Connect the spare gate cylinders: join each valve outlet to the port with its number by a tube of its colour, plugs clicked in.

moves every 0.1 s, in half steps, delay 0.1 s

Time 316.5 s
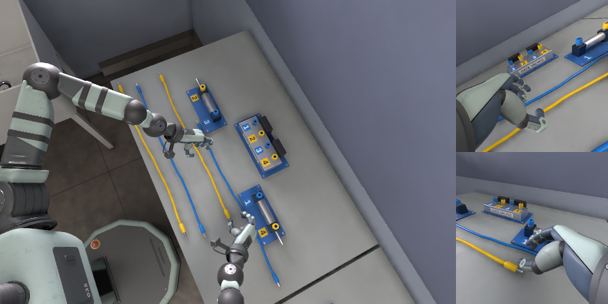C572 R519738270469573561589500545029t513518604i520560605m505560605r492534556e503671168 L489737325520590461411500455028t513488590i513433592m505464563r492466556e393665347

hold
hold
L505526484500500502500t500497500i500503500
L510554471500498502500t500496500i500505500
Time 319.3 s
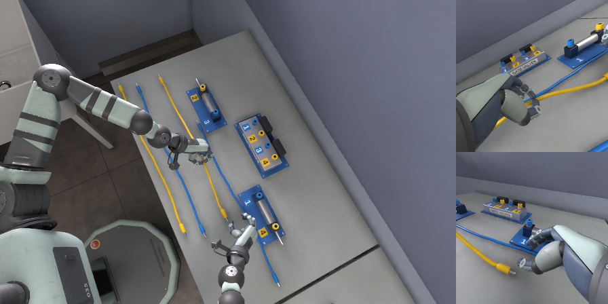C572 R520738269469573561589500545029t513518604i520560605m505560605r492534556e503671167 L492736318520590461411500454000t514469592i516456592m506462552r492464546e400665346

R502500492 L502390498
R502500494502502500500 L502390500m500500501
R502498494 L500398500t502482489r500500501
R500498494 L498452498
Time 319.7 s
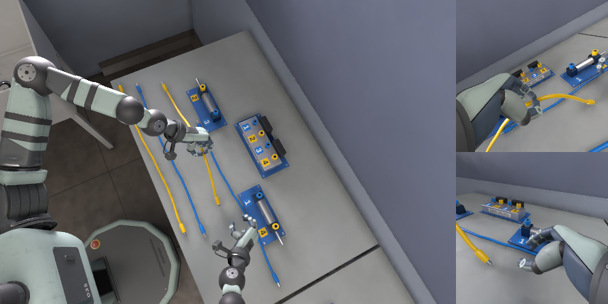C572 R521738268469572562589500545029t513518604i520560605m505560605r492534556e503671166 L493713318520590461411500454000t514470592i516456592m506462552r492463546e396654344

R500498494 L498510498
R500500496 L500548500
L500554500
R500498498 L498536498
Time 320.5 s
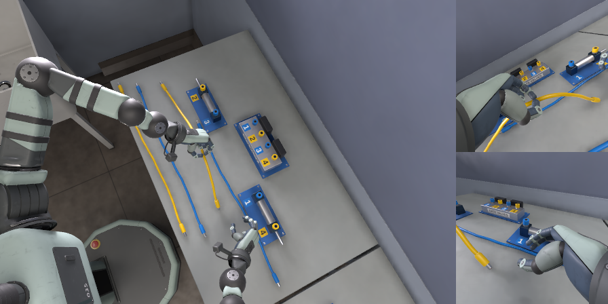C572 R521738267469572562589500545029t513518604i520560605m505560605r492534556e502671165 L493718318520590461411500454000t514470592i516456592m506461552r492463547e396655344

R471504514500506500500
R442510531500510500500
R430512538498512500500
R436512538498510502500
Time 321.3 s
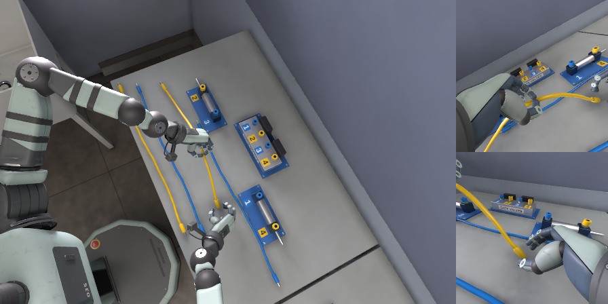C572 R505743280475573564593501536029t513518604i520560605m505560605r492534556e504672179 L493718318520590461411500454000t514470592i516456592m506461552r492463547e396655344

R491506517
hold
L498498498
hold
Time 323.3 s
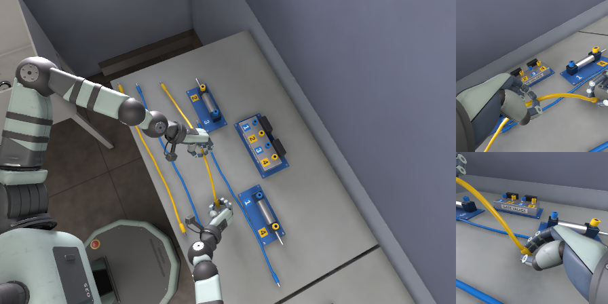C572 R504744283476573564594500535013t513527604i520553605m505553605r492534555e504674184 L493718318520590461411500454000t514470592i516456592m506461552r492463547e396655344

Rt500499500
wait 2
Rt500504500i500496500m500496500
Rt500505500i500495500m500494500
Rt500505500i500494500m500494500
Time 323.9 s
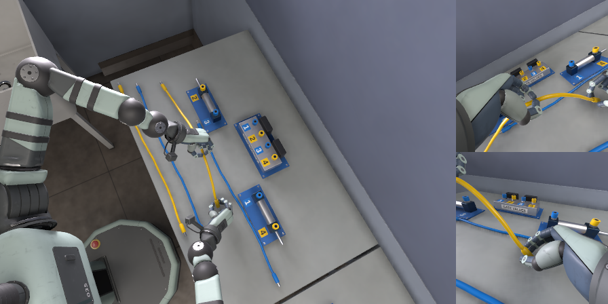C572 R504744283476573564594500535014t513526605i520552606m505553606r492534556e504674184 L493718318520590461411500454000t514470592i516456592m506461552r492463547e396655344

Rt500502499i500498499m500498499
Rt501510497i499496498m500496497r500500499
Rt502518494i499493497m500493496r500500497
Rt502522491i498491496m499491495
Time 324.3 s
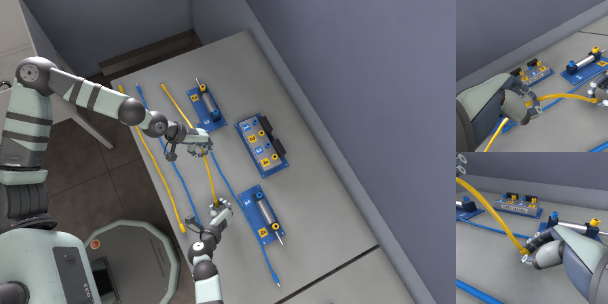C572 R504744283476573564594500535010t513527605i520550605m505550606r492534556e504674184 L493718318520590461411500454000t514470592i516456592m506461552r492463547e396655344

Rt502520492
Rt502520492i498490496m499490495r500500498
Rr500500498
Rr500500498
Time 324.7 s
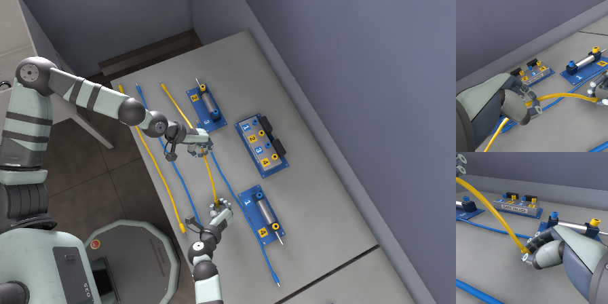C572 R504744283476573564594500535008t513529604i519550605m505550605r492534553e504674184 L493718318520590461411500454000t514470592i516456592m506461552r492463547e396655344

Rr500500498
hold
Rm500490496r500500498
hold
Lt503483490i502513492m500501501
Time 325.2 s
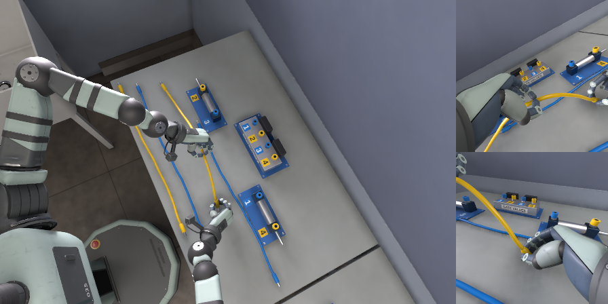C572 R504744283476573564594500535008t513529604i520550605m505550605r492534549e504674184 L493718318520590461411500454000t514470592i516456592m506461552r492463547e396655344

Rr500501498 Lt502491500i500503504m500504509
Lt501508511i500480514m499495534r500501503
Lt497532512i501461512m499467549r500501504
Lt497543508m499452542r500503506
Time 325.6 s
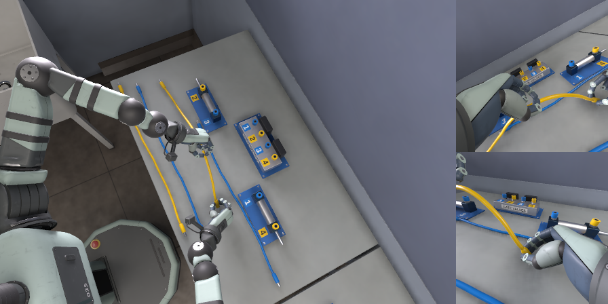C572 R504744283476573564594500535008t513529604i520550605m506550606r492535547e504674184 L493718318520590461411500454002t515470599i515447603m504465573r492464548e396655344

Rr499501499 Lt499530502i502478500m501456521r500502506
Lt500516498i503488497m501472504r500501504
Lt500507499i503493498m501487500r500500503
hold
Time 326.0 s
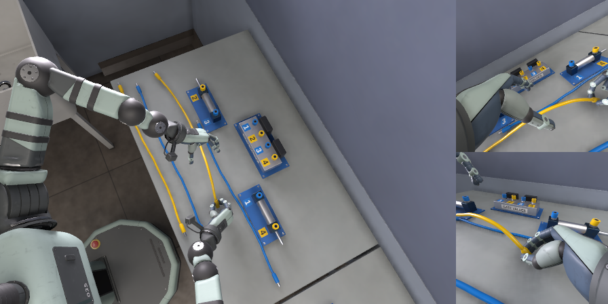C572 R504744283476573564594500535008t513529604i520550605m506550606r491536547e504674184 L493718318520590461411500454080t513507604i518415606m505414606r492466554e396655344

hold
Lt500501500
hold
Lt500495501i500501500m500501499
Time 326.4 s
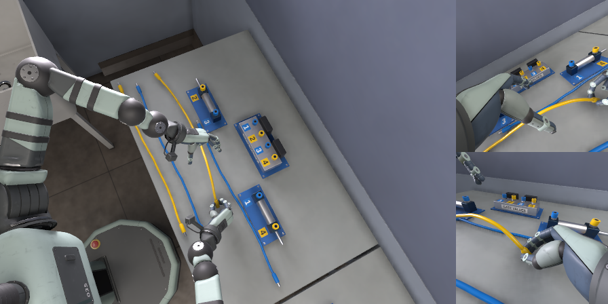C572 R504744283476573564594500535008t513529604i520550605m506550606r491536546e504674184 L493718318520590461411500454081t513510603i520411604m505411606r492466556e396655344

R500490496508500502500 L496490502t500491501i500505501m500504500
R500476494516500505500 L494480508t500488501i500508501m500508500
R503452488523502509500 L489474517t500490501i500508500m500510500
R505426486529502510500 L484474527498502500500i500506499m500511500
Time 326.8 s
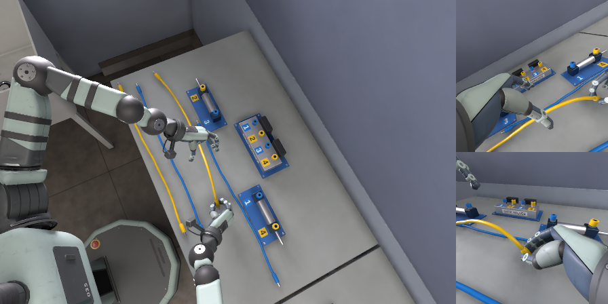C572 R504741283474567569594500535008t513529604i520550605m506550606r491536546e504675182 L492716319520590461411500454071t513502604i520420607m505417605r492466556e395655344

R507410484529500510500 L480476537t500497499m500511500
R507408482525500510500e495486444 L478482541500502500500t500497498i500504499m500511500
R507406480523500509500 L475486545500502498500t500494499i500506499m500511500e472518506
R507408480523500509500 L475490545t500491500i500509500m500511500
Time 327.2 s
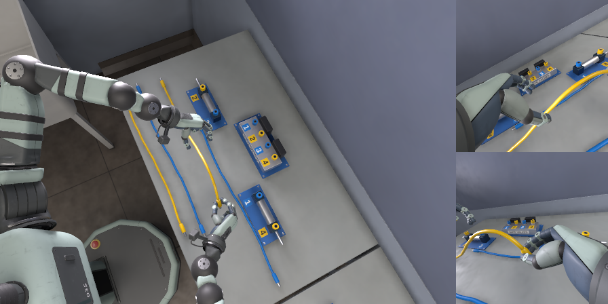C572 R505721280470550581594500535008t513529604i520550605m506550606r491536546e503672170 L488711328519590460411499455054t513495605i520426606m505430605r492466556e389655345

R507408482525500510500 L475498545498502500500t500490500i500511500m500505500
R507406482526500508500 L477504545t500490500i500505500m500505500
R505408482524500507500 L477512545500502500500t500497500i500505500m500502500
R505406482525500510500 L475516545500502500500t500497500i500503500
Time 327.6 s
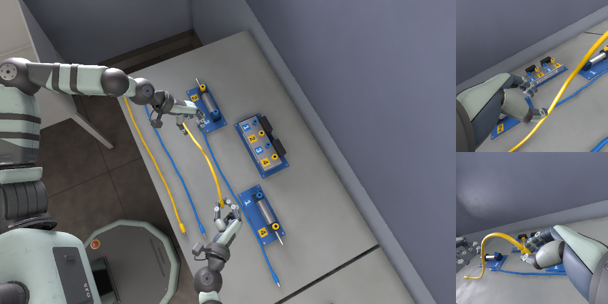C572 R506701277468532589594500534008t513529604i520550605m506550606r491536546e501669159 L483712338519589459410499456034t513484605i519436606m505438605r492466556e383660347

R505408480525500510500 L475522545500502500500t500497499i500504499m500502499
R507408480523502509500 L475524545t500499500i500501500m500501500
R507408482525502510500 L473532548498502500500t500497500i500502500m500502500
R505416482526500508500 L471540556t500500501i501500500m500499500
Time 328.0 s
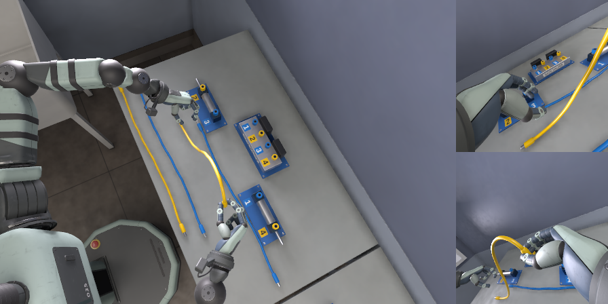C572 R508680274467514593594500534008t513529604i520550605m506550606r491536546e498665152 L478717348519589458409499458029t513482604i519440605m505440605r492466556e378663347

R507450476516500505500 L468550560500502498500t500499500m500499500
R512490469506500502500 L468556558500504498500t500501500
R516518463 L475554545
R514532465 L484546525500502500500
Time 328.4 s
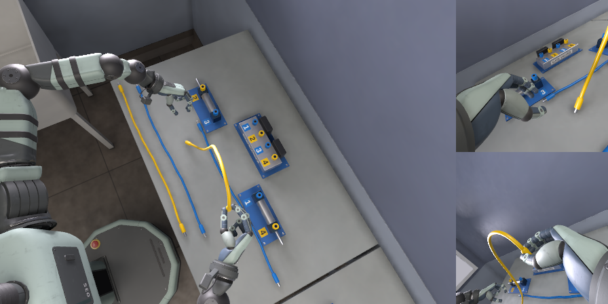C572 R510672269466504594594500534008t513529604i520550605m506550606r491536546e495665147 L472728361519588457408500460029t513481605i520440605m505440605r492466556e376668348

R507524476 L493528510
R503510488 L498508502
hold
hold
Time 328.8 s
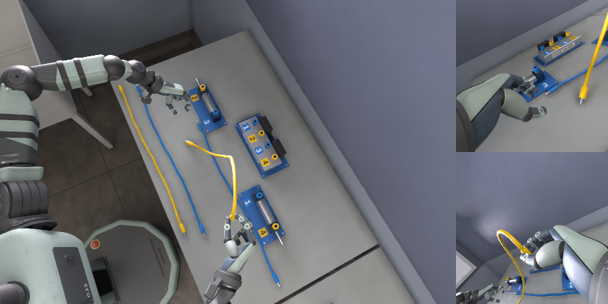C572 R511676265466503594594500534008t513529604i520550605m506550606r491536546e494668143 L471734364518588456408499460030t513482605i520440605m505440605r492466556e377670348

hold
hold
hold
L498496496
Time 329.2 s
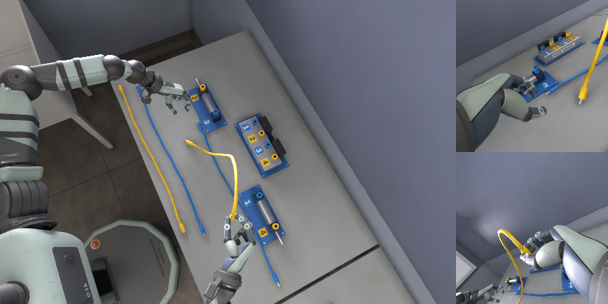C572 R511676265466503594594500534008t513529604i520550605m506550606r491536546e494668143 L471733364518588456408499460030t513482605i520440605m505440605r492466556e377670348

hold
hold
hold
hold
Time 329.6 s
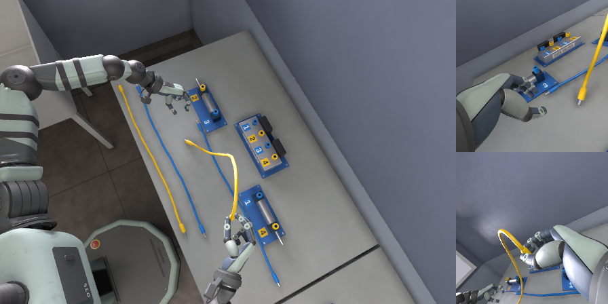C572 R511676265466503594594500534008t513529604i520550605m506550606r491536546e494668143 L471733363518588456408499460030t513482605i520440605m505440605r492466556e377670348

hold
hold
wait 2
Ri499490497m499489495
hold
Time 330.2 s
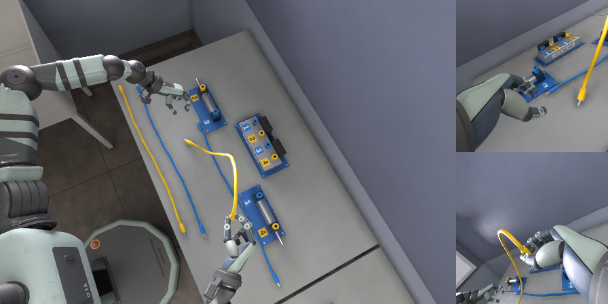C572 R511676265466503594594500534008t513529604i520550605m506550606r491536546e494668143 L471733363518588456408499460030t513482605i520440605m505440605r492466556e377670348

L501504486500492500500
L504512464500476500500
L505514446500466500500
L503516442500462500500
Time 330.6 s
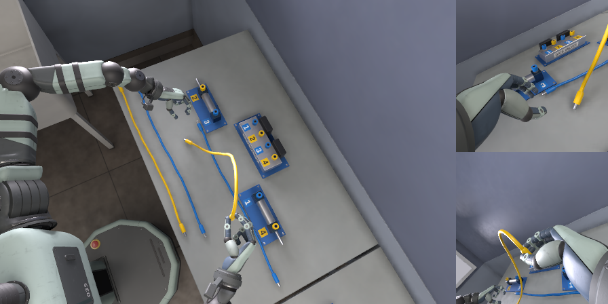C572 R511676265466504594594500534008t513529604i521550606m506549606r491536546e494668143 L472735359523588459413499450030t513482605i520440605m505440605r492466556e375671348

L503516442500462498500
L505518442500462498500
L509520444500464500500
L515524445500466500500
